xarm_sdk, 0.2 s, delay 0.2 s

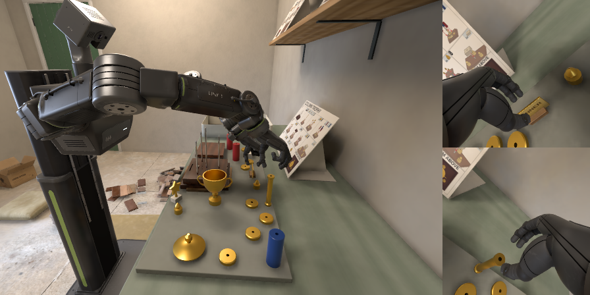R 687 -152 163, 0 0 -100, 100 0 0, 36, tips 13 15 104, 20 64 105, 5 63 105, -9 34 56, -18 33 50. L 650 39 73, 0 0 -100, -100 2 0, 28, tips 12 -19 104, 20 -60 105, 5 -59 105, -8 -34 56, -18 -33 50. Base. Camera 567 -709 440, -6 93 -37, 100 6 0
right.set_servo_cartesian([687.2, -152.1, 163.1, 179.9, 0.2, 89.7])
right.set_gripper_position(375)
right.move_thumb(12.9, 15.4, 104.0)
right.move_index(19.5, 63.9, 104.9)
right.move_middle(5.2, 63.2, 104.9)
right.move_ring(-8.5, 33.9, 55.7)
right.move_little(-18.2, 32.8, 50.3)
left.set_servo_cartesian([649.6, 39.1, 73.0, 179.7, -0.2, -90.9])
left.set_gripper_position(293)
left.move_thumb(12.4, -19.0, 104.5)
left.move_index(19.9, -59.5, 105.4)
left.move_middle(5.2, -59.3, 105.3)
left.move_ring(-8.4, -33.7, 55.9)
left.move_little(-18.1, -33.1, 50.4)
base.move(0.0, 0.0, 0.0)

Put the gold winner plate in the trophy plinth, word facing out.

right.set_servo_cartesian([687.3, -152.1, 163.2, 179.9, 0.2, 89.7])
right.set_gripper_position(378)
right.move_thumb(13.0, 15.2, 104.0)
right.move_index(19.5, 64.0, 104.9)
right.move_middle(5.2, 63.9, 104.7)
right.move_ring(-8.6, 34.0, 54.9)
right.move_little(-17.9, 33.0, 50.6)
left.set_servo_cartesian([650.4, 39.9, 53.8, 179.8, -0.3, -90.9])
left.set_gripper_position(148)
left.move_thumb(12.5, -26.4, 104.5)
left.move_index(19.9, -51.9, 105.4)
left.move_middle(5.2, -51.7, 105.4)
left.move_ring(-8.5, -34.2, 55.6)
left.move_little(-17.9, -33.1, 50.5)
base.move(0.1, -0.1, 0.0)
